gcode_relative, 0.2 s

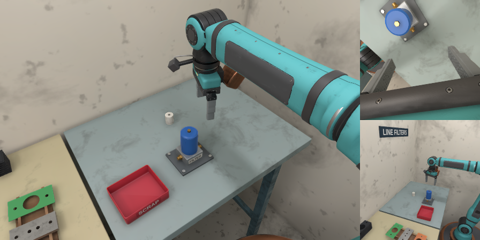R 467 -92 186, 0 -1 -100, 86 -52 1, 96. Camera 65 360 674, 56 -49 -67, -68 -73 -3

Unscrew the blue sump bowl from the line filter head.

G91 G1 X0.5 Y30.5 Z-20.1 A-0.1 B-0.2 C-17.8 S96.0
